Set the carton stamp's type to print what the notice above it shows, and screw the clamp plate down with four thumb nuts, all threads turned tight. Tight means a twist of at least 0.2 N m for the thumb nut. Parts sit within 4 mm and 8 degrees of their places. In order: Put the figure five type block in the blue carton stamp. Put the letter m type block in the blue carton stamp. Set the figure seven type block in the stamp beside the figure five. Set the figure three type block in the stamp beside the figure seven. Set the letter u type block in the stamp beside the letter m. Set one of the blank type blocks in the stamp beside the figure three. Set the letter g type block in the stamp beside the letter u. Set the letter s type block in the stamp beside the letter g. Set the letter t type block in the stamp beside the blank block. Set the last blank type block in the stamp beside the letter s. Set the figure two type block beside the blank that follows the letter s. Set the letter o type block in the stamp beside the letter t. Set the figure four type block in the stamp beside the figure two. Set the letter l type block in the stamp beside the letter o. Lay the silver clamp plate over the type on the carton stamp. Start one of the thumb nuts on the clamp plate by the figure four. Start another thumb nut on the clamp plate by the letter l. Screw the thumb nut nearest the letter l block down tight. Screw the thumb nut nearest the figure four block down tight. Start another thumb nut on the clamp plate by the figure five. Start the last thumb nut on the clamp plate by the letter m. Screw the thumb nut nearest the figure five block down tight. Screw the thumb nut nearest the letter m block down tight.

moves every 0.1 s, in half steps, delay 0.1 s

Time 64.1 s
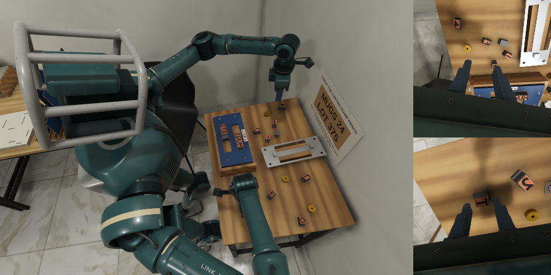C557 R508708308500600499488501599037e514624239 L549669404500600500481500402037e483627437

R500518500
R500508500501502498477
hold
R500500500502500501500
hold
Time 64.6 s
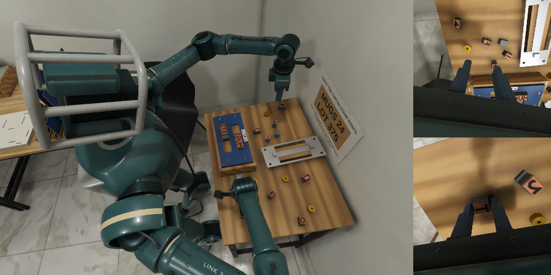C557 R508712308501600500489500599027e515627240 L549669404500600500481500402037e483627437

hold
hold
R500486500 L501510496
R500462500 L501530488
R498434509500506500500 L502562474
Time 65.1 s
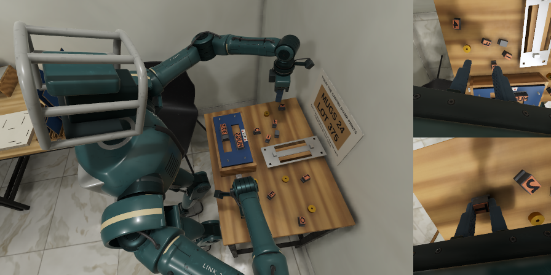C557 R508710308500600500489500599023e514626239 L550670403500600500481500402037e483627437

R494406523498516499500e499446512 L503596457
R488402554500538500500e513438545 L505616445e518550476
R481422592499564502500e531448590 L506622441e519550466
R477454617500582503500e538464624 L504604450
R476482628502590501500e533478637 L500576467
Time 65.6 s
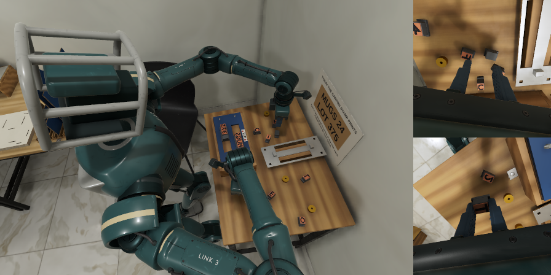C557 R505688323500600499525500597023e517613249 L551698390500600500481500402037e487639431

R475498630503592500500e520490640 L501540483
R475504630500592500500e509496639 L501516493
R474504627502590501500e495500633
R476504626503590500500
R480504604503574500500
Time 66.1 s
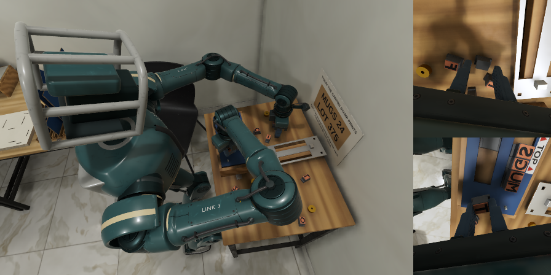C557 R498687358500600499590501544023e521610287 L551706387500600500482500402037e488644428

R489504570501550498500
R496502538501528498500
hold
hold
hold
